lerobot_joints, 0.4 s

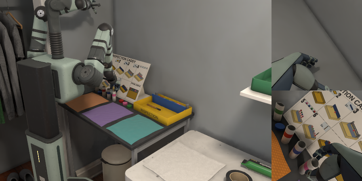R joints 139 -10 19 128 10 27 23, 453 -70 72, 0 16 -99, 100 1 0, 35, tips 13 15 105, 20 63 105, 5 63 105, -8 34 55. L joints 169 2 51 77 76 8 9, 545 139 630, 79 18 -58, -44 -49 -75, 80, tips 12 7 104, 18 -85 106, 3 -86 105, -11 -86 102. Torso joints 732. Base. Camera -872 -1075 757, 79 49 -38, 53 -85 0
{"right_j1.pos": 139.3, "right_j2.pos": -9.8, "right_j3.pos": 19.1, "right_j4.pos": 127.7, "right_j5.pos": 10.3, "right_j6.pos": 27.1, "right_j7.pos": 22.9, "right_grip.pos": 44, "right_thumb_x.pos": 12.5, "right_thumb_y.pos": 15.5, "right_thumb_z.pos": 104.6, "right_index_x.pos": 19.7, "right_index_y.pos": 63.4, "right_index_z.pos": 105.5, "right_middle_x.pos": 5.5, "right_middle_y.pos": 63.4, "right_middle_z.pos": 105.0, "right_ring_x.pos": -8.4, "right_ring_y.pos": 33.8, "right_ring_z.pos": 55.3, "left_j1.pos": 168.7, "left_j2.pos": 1.9, "left_j3.pos": 51.5, "left_j4.pos": 77.2, "left_j5.pos": 76.0, "left_j6.pos": 7.6, "left_j7.pos": 8.9, "left_grip.pos": 99, "left_thumb_x.pos": 12.4, "left_thumb_y.pos": 6.8, "left_thumb_z.pos": 104.0, "left_index_x.pos": 17.8, "left_index_y.pos": -85.2, "left_index_z.pos": 105.6, "left_middle_x.pos": 3.2, "left_middle_y.pos": -85.9, "left_middle_z.pos": 105.0, "left_ring_x.pos": -10.8, "left_ring_y.pos": -86.4, "left_ring_z.pos": 101.9, "t1.pos": 732.4, "forward.pos": 0.0, "left.pos": 0.0, "turn_left.pos": 0.0}

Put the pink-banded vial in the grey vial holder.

{"right_j1.pos": 139.4, "right_j2.pos": -9.7, "right_j3.pos": 19.0, "right_j4.pos": 127.7, "right_j5.pos": 10.2, "right_j6.pos": 27.0, "right_j7.pos": 22.8, "right_grip.pos": 30, "right_thumb_x.pos": 12.6, "right_thumb_y.pos": 20.5, "right_thumb_z.pos": 104.6, "right_index_x.pos": 19.7, "right_index_y.pos": 57.4, "right_index_z.pos": 105.5, "right_middle_x.pos": 5.4, "right_middle_y.pos": 57.0, "right_middle_z.pos": 105.0, "right_ring_x.pos": -8.4, "right_ring_y.pos": 33.8, "right_ring_z.pos": 55.2, "left_j1.pos": 168.7, "left_j2.pos": 1.9, "left_j3.pos": 51.5, "left_j4.pos": 77.2, "left_j5.pos": 76.0, "left_j6.pos": 7.6, "left_j7.pos": 8.9, "left_grip.pos": 99, "left_thumb_x.pos": 12.4, "left_thumb_y.pos": 6.6, "left_thumb_z.pos": 104.0, "left_index_x.pos": 17.8, "left_index_y.pos": -85.3, "left_index_z.pos": 104.8, "left_middle_x.pos": 3.3, "left_middle_y.pos": -86.1, "left_middle_z.pos": 104.9, "left_ring_x.pos": -10.9, "left_ring_y.pos": -86.5, "left_ring_z.pos": 101.9, "t1.pos": 732.4, "forward.pos": 0.0, "left.pos": 0.1, "turn_left.pos": 0.0}
